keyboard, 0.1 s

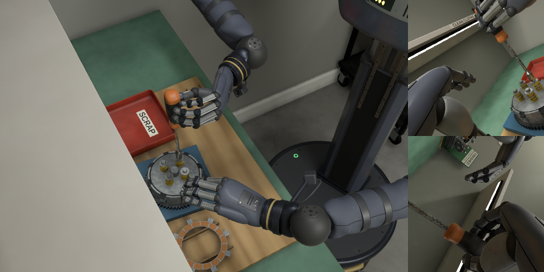R -58 834 641, -97 0 -25, 25 0 -97, 31, tips 15 23 124, 21 68 125, 4 70 125, -13 67 122, -28 65 110. L 14 932 487, -56 78 26, 71 62 -33, 96, tips 15 12 123, 21 -106 124, 4 -106 125, -13 -107 122, -28 -104 102. Base. Camera 1117, 0 82 57, 100 0 0

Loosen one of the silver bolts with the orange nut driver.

R> x2 thumb -1 -1 0 index 0 -1 0 little -1 -1 0
